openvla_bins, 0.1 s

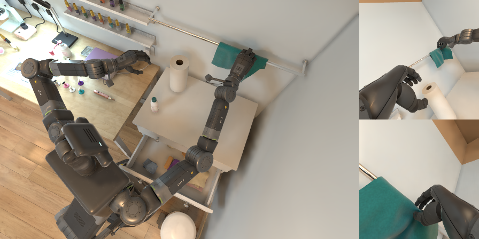R 303 -297 877, 51 -56 65, 19 -67 -72, 13, tips 14 32 125, 21 60 127, 3 60 126, -13 52 122, -27 53 109. L -168 -253 913, 60 9 80, -65 63 42, 48, tips 15 -15 124, 21 -78 126, 4 -79 126, -12 -79 122, -28 -81 109. Base. Camera 1397, 5 -41 -91

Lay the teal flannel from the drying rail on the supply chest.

126 127 127 128 128 128 1 128 128 128 128 128 128 128 128 128 128 128 128 128 128 128 128 128 128 128 128 128 128 128 128 128 128 128 128 128 128 128 128 128 128 128 128 128 128 128 128
